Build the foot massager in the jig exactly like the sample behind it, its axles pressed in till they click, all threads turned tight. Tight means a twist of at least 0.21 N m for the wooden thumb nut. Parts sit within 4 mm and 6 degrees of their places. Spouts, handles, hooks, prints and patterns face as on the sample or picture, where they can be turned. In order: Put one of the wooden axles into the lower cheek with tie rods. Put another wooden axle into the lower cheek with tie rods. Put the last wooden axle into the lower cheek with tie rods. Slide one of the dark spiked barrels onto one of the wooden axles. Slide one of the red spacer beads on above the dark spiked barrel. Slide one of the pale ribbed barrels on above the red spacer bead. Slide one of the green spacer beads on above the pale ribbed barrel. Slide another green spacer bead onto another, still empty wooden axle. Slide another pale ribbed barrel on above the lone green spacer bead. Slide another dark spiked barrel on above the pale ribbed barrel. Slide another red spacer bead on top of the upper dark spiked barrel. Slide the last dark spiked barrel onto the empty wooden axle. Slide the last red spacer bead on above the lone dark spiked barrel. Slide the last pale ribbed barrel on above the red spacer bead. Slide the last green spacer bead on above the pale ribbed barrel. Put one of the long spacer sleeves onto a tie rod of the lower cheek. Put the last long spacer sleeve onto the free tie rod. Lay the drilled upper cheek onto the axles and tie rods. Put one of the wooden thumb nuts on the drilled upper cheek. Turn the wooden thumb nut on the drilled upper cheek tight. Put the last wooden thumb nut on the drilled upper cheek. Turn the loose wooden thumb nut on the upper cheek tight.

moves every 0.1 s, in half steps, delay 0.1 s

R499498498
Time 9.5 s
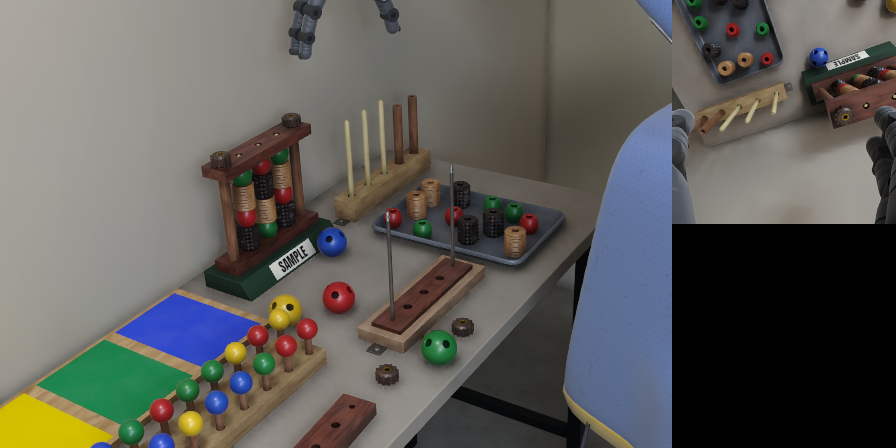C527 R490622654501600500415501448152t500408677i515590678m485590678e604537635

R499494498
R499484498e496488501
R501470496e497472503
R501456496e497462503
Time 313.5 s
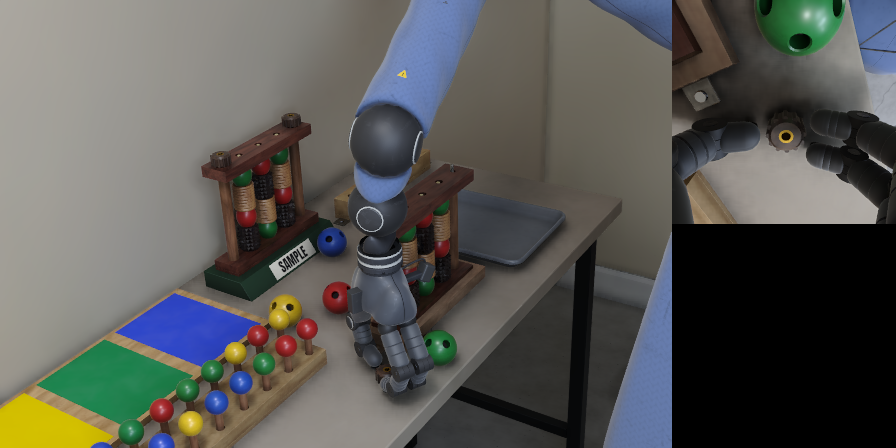C527 R496711537500600500548500412035t500471659i515528660m485528660e546561610

Rt500503500i500495500m500495500
Ri500495500m500495500
Rt500502500i500495500m500495500
Rt500498500i500499500m500495500
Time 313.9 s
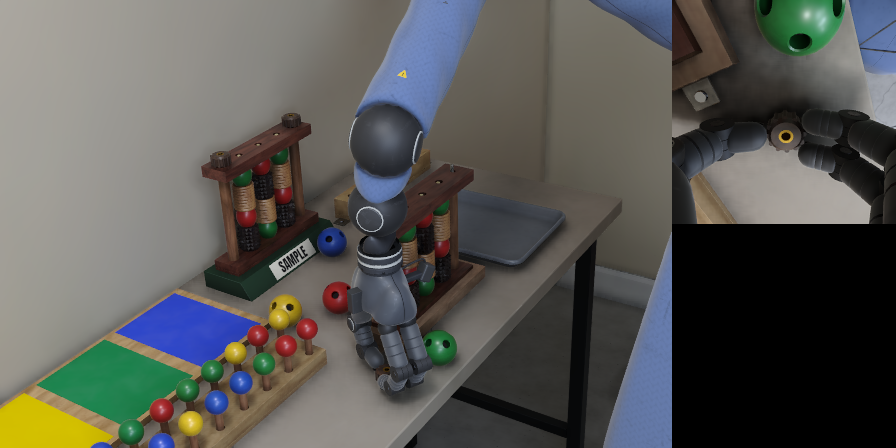C527 R496711537500600500548500412025t500475659i515523660m485522660e546561610

Rm500495500
Rm500498500
Rt500505498i500496499m500498499
Rt500509496i500494497m500497497
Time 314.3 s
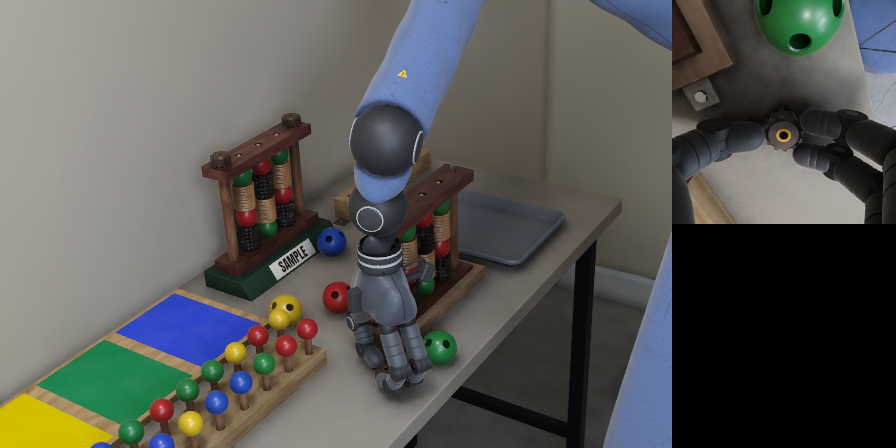C527 R496711537500600500548500412025t500473659i515522660m485518660e546561610

Rt500506498i500496498m500498498
R499490498t500505498i500495498m500498499
R499474498t500505498i500494497m500497498
R501452498t500506497m500496498
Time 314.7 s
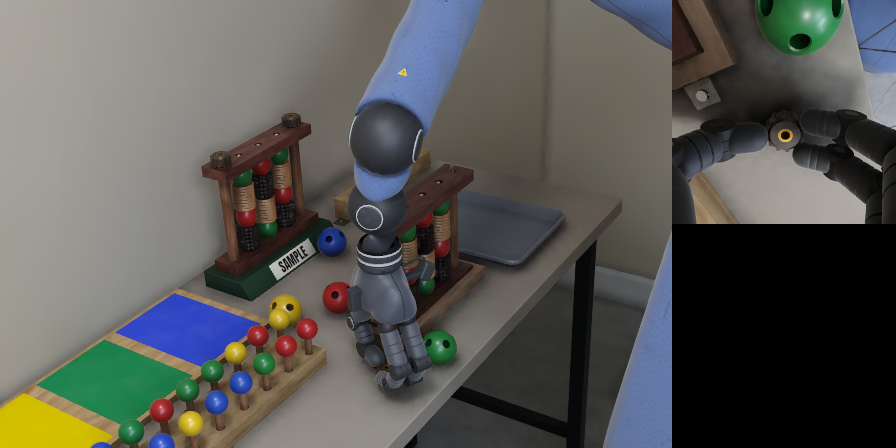C527 R496709537500600500548500412022t500476658i515521660m485518660e547560610

R501432498t500507497i500492497m500494498e532456498
R501412498e542442493
R501398496t500508498i500491497e548436494
R499388496t500509497i500490496m500494497e554432494
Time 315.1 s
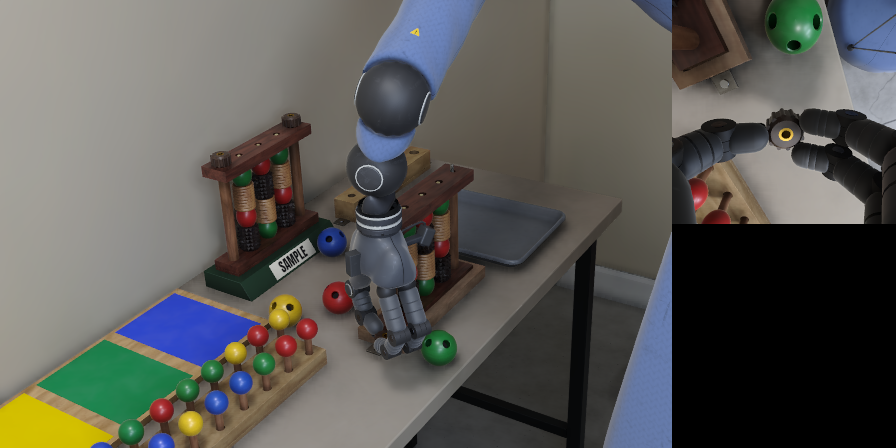C527 R496693537500600500548500412021t500476658i515521660m485517660e553551609

R499388498t500510496i500489495m500494497e556436492
R503390505499496498500e561440494
R511398518499488498500e568444501
R519412534500480500500
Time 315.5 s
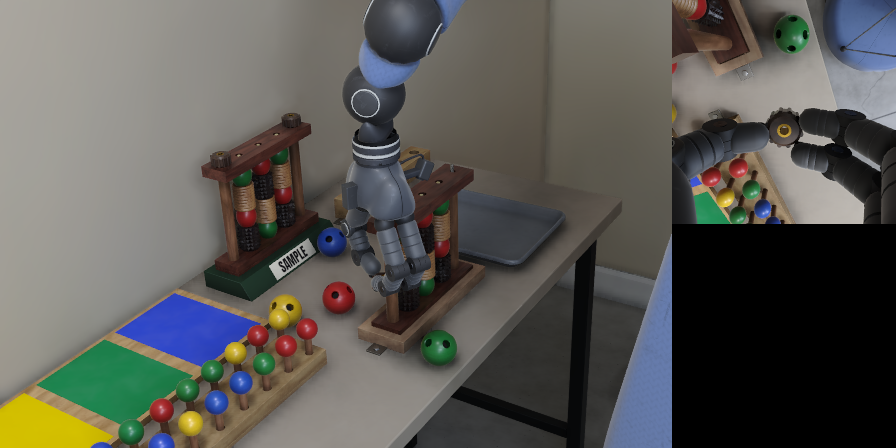C527 R497670538500600500550500413020t500477659i515521661m485517660e566536607

R526430553502470499500
R532442568502464499500
R538446575499462498500e592474526
R542458582499462498500e592480526
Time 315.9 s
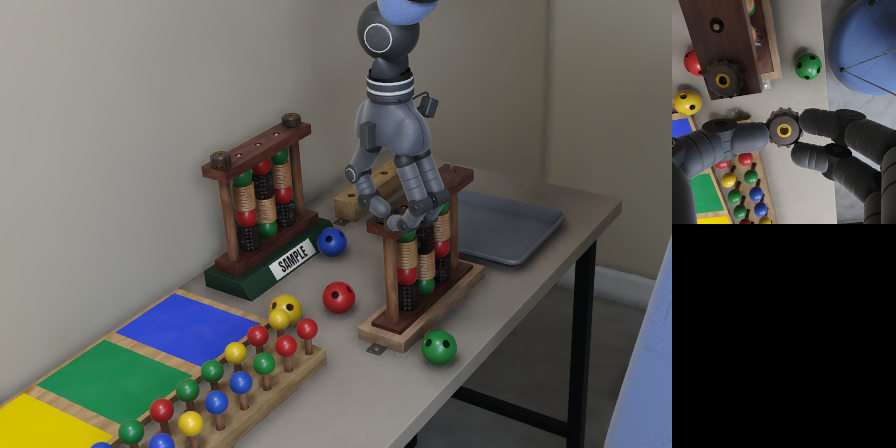C527 R503655551499600500569500427020t500477659i515521661m485517660e584527611

R543478584502462499500
R541494586502462499500
R538500583502462499500e568506530
R539502579502462499500e564504523
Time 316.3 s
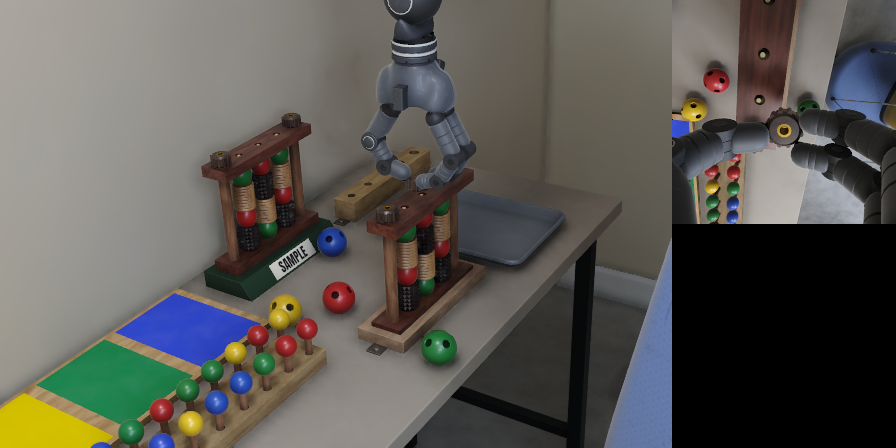C527 R512651570500600499587500450020t500477659i515521661m485517660e603525618

R538502573504462499500e559506522
R537504571502464499500e555510521
R534504568502466499500
R530502560502468499500
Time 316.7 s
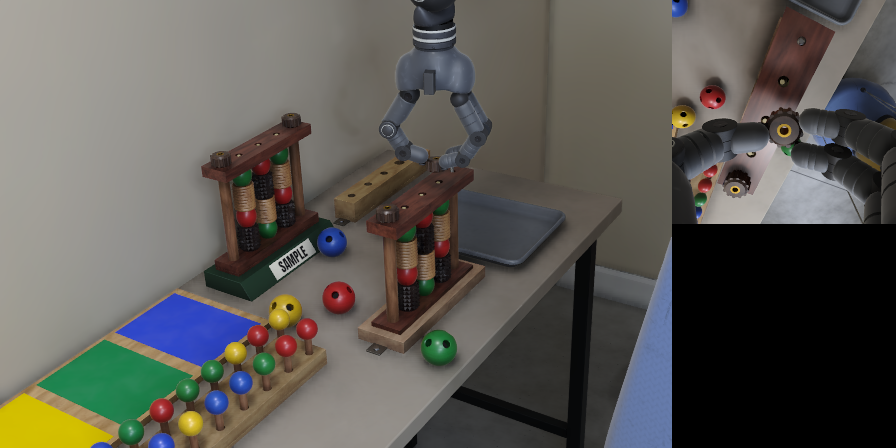C527 R521652587500600499597500476020t500477659i515521661m485517660e617526623

R526502551502474499500
R518502537502484499500
R512502524502492499500
R507500511i500489494m500495498
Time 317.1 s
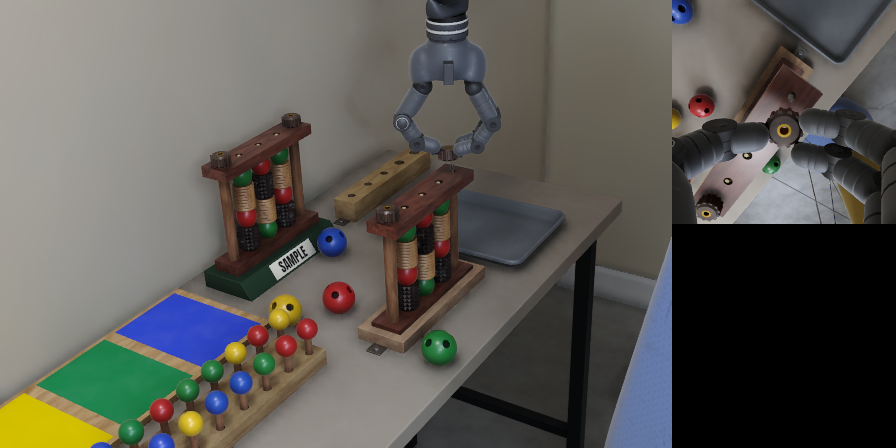C527 R526653597500600499600500492020t500477659i515521661m485517660e626529626

hold
hold
hold
R501502504513500503500e497490490
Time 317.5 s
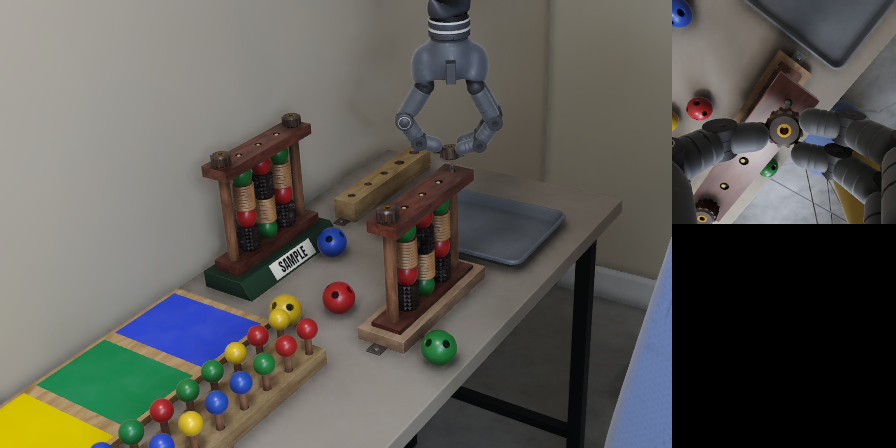C527 R526653598500600500600500493020t500477659i515521661m485517660e627529627

R504506509522500505500
R506508507520500505500
R503512503513500503500
R501514502
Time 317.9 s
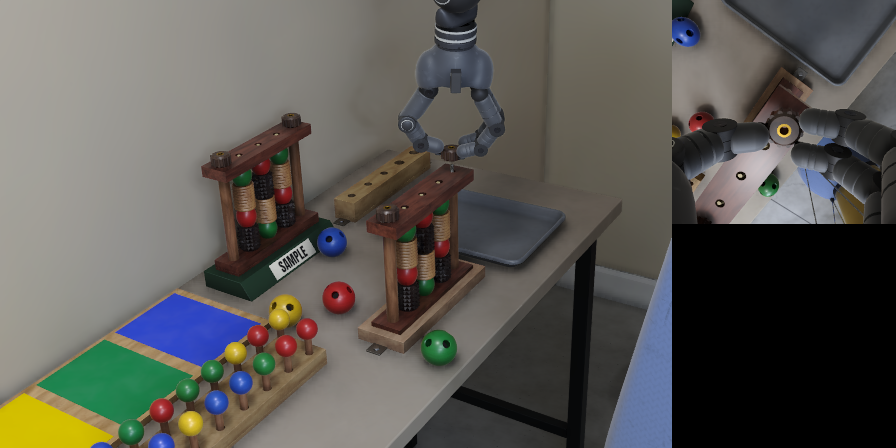C527 R527655601497599512600504493020t500477659i515521661m485517660e626526624

R500514500
R501510498
R501508496
R499510498
